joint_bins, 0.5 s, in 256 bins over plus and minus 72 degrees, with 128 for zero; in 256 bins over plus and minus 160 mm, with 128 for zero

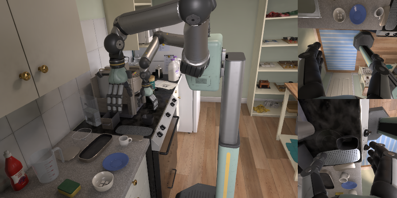R joints 102 19 -120 112 -59 1 2, 447 -77 149, 1 6 -100, -100 4 -1, 109, tips 0 -64 145, 23 63 146, 0 62 147, -23 63 146. L joints 17 134 -11 122 -73 41 -153, 331 460 447, 0 0 -100, 0 -100 0, 126, tips 0 76 145, 23 -74 147, 0 -74 147, -23 -74 147. Torso joints 931. Base. Camera -60 1142 790, 34 -85 -41, -94 -34 -9

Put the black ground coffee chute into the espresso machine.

119 125 125 122 132 120 126 221 128 128 128 128 128 128 128 128 128 128 128 128 128 128 128 128 128 128 128 255 128 128 128 128 128 128 128 128 128 128 128 128 128 128 128 128
